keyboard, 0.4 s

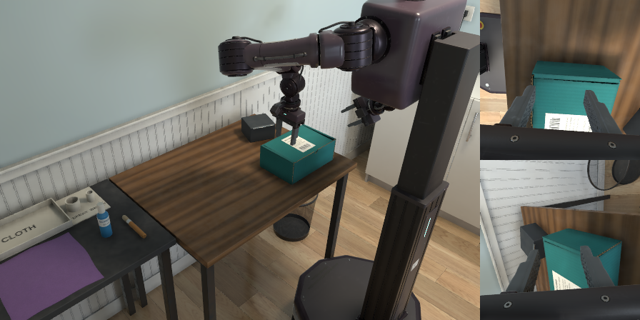R 428 772 1470, -52 64 56, 44 77 -47, 50. L 168 768 1308, -4 100 4, -68 -6 73, 60. Base. Camera 1720, 0 55 83, 100 0 0

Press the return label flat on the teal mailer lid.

esc
